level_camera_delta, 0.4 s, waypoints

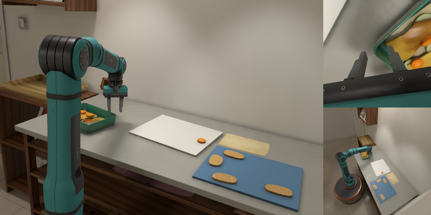R -197 518 1385, -1 100 1, -93 0 -37, 46. Camera 600, 2 33 94, 100 -7 0

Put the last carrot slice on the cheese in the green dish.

R655501447499500499504
